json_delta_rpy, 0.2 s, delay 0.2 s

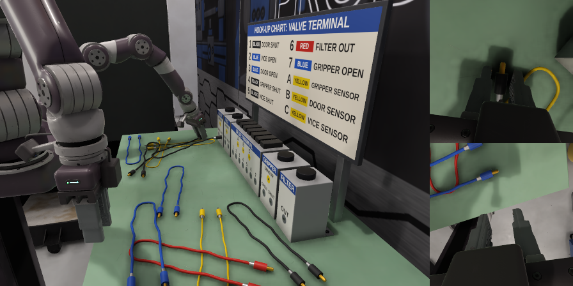R 250 -431 164, 0 0 -100, -18 -98 0, 30. L 588 390 18, 36 20 -91, 48 -88 0, 26. Base. Camera 345 -841 448, 23 91 -35, 97 -25 -1

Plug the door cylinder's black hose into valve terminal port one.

{"right": {"position": {"x": -0.3, "y": -0.2, "z": 0.0}}, "left": {"position": {"x": 0.5, "y": -5.2, "z": 0.1}, "grip": 0.45}}
